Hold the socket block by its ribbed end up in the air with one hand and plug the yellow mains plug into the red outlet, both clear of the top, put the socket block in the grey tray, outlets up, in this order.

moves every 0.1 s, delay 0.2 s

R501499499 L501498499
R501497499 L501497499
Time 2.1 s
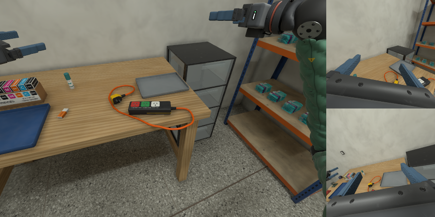C540 R542515380441514579580517557110e646609323 L389530380539507592590519461110e316606247

R501494499e498498500 L501494499e501497503
R501490498e498493499 L501489498e501492502
R501485498e499488499 L501484498e501487502
R501480498e499484500 L501481498e501483503
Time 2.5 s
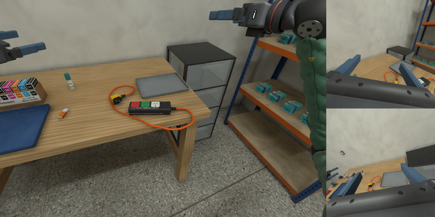C540 R542515380441514579580517557110e646609323 L389530380539507592590519461110e316605247

R501476499e498480502 L501476499e501480504
R501473499e497477503 L501472499e501477506
R501473499e498477503 L501472499e501477506
R501476499e498480501 L501475499e501479504
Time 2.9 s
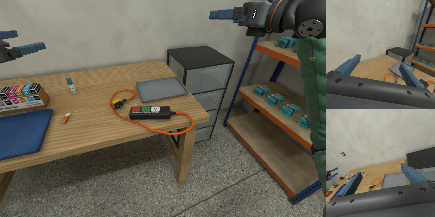C540 R542513380441514579580517557110e646609324 L389529380539507592590519461110e316606248

R501475499e498479501 L501475499e501478504
R501476499e498480500 L501476499e501479503
R502476499e499480500 L501477498e501479503
R502479499e499482499 L501479498e501481503
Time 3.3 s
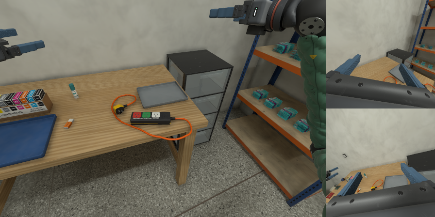C540 R542513380441514579580517557110e646607324 L389528380539507592590519461110e316605248

R501479499e498483500 L501478499e501481503
R501478499e498481500 L501477499e502480504
R501476498e498480501 L501476499e501479504
R501477498e498481500 L501477498e501480504
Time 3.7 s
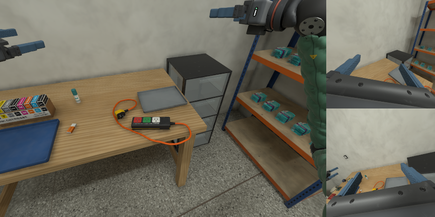C540 R542513380441514579580517557110e646609324 L389529380539507592590519461110e316606248

R501477499e498481500 L500477498e501480504
R501478499e498482500 L501478499e502481503
R501477499e498481500 L501477499e502480504
R501477499e498480500 L501476499e501479504
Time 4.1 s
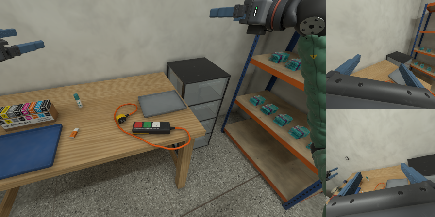C540 R542513380441514579580517557110e646609324 L389529380539507592590519461110e316606248

R502477498e499480500 L501476498e501479504
R502478498e498482500 L501478498e501481504
R501478499e498482500 L501478499e502481504
R501476499e498480500 L501476499e502479504
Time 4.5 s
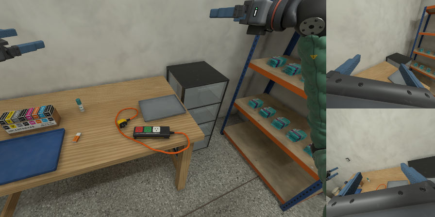C540 R542513380441514579580517557110e646609324 L389529380539507592590519461110e316606248

R501477498e498480500 L501476499e501479504
R501477498e498481500 L501476498e501479504
R501477499e498481500 L501477498e501479504
R501479499e498483499 L501479498e502481503
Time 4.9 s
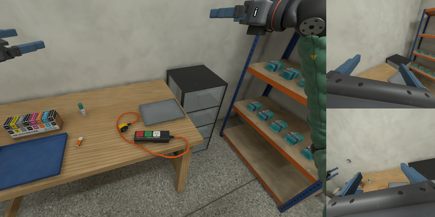C540 R542513380441514579580517557110e646609324 L389529380539507592590519461110e316606248

R502483499e499486496 L501482499e502483501
R502487498e498491497 L501486499e502488502
R501492498e498496499 L501492499e502494503
hold
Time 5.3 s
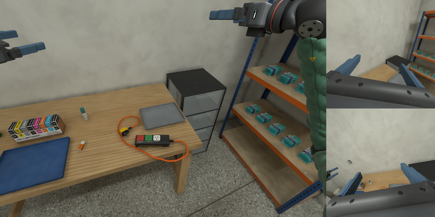C540 R542515380441514579580517557110e646609322 L389530380539507592590519461110e316606247

hold
hold
hold
hold
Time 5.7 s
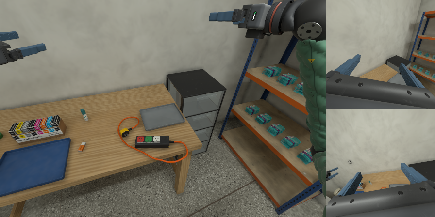C540 R542515380441514579580517557110e646609322 L389531380539507592590519461110e316606246

R498504500500498499500 L503501499497500497489
R493510502500496498497 L504506502494500494460
R486520506501493497500 L507513506489500489500
R480530509501490496495 L509519508484501484463
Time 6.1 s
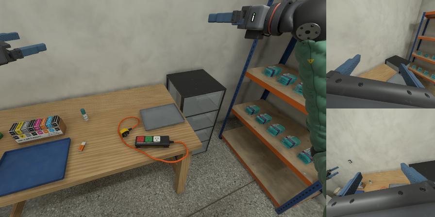C540 R540518381438515577578515560107e646610322 L390533381539510592591512460078e317606248

R474539511501486494500 L511522509481500482500
R471544512501484493496 L511523509480499481500
R469546511501484493500 L511523509479498481500
R470545511501485493497 L511522509479498482500
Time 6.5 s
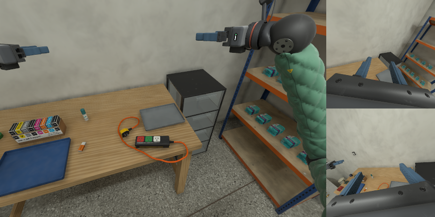C540 R528535386426520564566508575100e643619317 L394543385543524587589476462052e320610254

R469546511501484493500 L510522509479497483500
R470545512501484493497 L510523509479496483500
R470546512501484493500 L511523509479494483500
R471545511501484493496 L511523509479494484500
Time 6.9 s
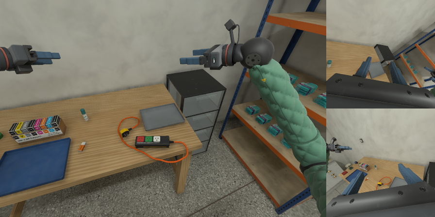C540 R516552390416526548550501587094e639625316 L398552389547536581582448476052e324613261

R471545511500484493500e478512510 L510523509478493485500
R471545512500484493497 L510522509478492485500
R470546511501484493500 L510522508478491485500
R472545511501484493497 L510522508478491486500
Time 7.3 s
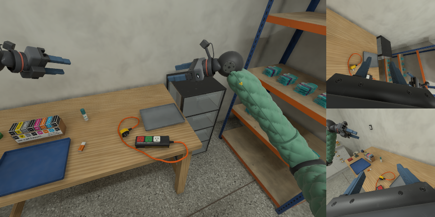C540 R503572396410535528528497596087e632629319 L402562393549549572568427504052e328615269

R473544511501485492500 L510522508478490487500
R473544511501485492496 L510522508479489488500
R472546511501484493500 L511522508478489489500
R472545512501484493497e464506520 L510522508478488489500
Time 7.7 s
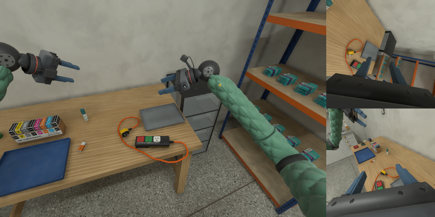C540 R491592401411544508505493600080e622631325 L406572397550561562550422537052e332617276

R473545512501485493500 L510521509478487490500
R473545512501485492497 L510522508478486491500
R474545512501485492500 L511521508478486492500
R473545512501484493496 L510522508478486492500
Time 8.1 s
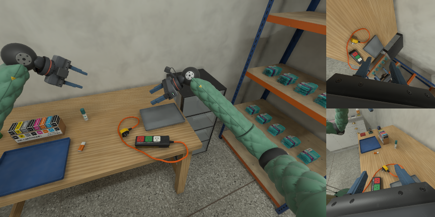C540 R479611406416553488481493598074e609632332 L409582401550571549528433568052e337618283

R474544512502485493500 L510521508479485493500
R474544512502485493497 L510521508479484494500
R475545512501485492500e452492522 L510520507479484495500
R475544512501485492497e449491521 L509519507481485496500
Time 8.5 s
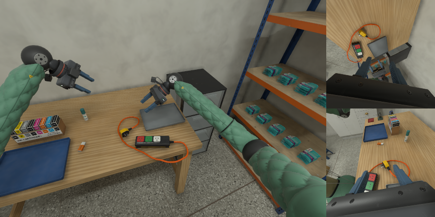C540 R466634412428562468456495590067e594630340 L414593405548580534501460592052e343619290

R475543511502485493500 L507514505485489497500
R475542509502486494500 L506508503490493498500
R476538503501490495500 L503502500495496499500
R479533496501493496500 L502499498
